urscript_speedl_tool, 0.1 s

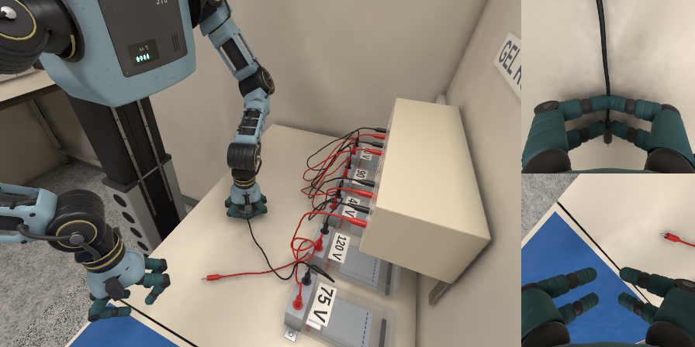R -235 493 229, 12 99 -6, 90 -8 44, 24, tips 19 -20 109, 19 20 109, -19 20 109, -19 -20 109. L -50 590 529, 0 100 0, -99 0 -14, 0, tips 19 5 107, 19 -5 107, -19 -10 106, -19 10 106. Base. Camera 580, -1 63 78, 100 2 0

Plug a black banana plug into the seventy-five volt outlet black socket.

speedl(in_tool([0.000, 0.000, 0.000, 0.00, 0.00, 0.00]), a=5) # right
rq_move(199) # right
set_thumb([0.000, 0.000, 0.000]) # right
set_index([0.000, 0.000, 0.000]) # right
set_middle([0.000, 0.000, 0.000]) # right
set_ring([0.000, 0.000, 0.000]) # right
speedl(in_tool([0.009, -0.005, -0.140, 0.00, 0.00, 0.00]), a=5) # left
rq_move(255) # left
set_thumb([0.000, 0.000, 0.000]) # left
set_index([0.000, 0.000, 0.000]) # left
set_middle([0.000, 0.000, 0.000]) # left
set_ring([0.000, 0.000, 0.000]) # left
set_base([0.000, 0.000, 0.00])
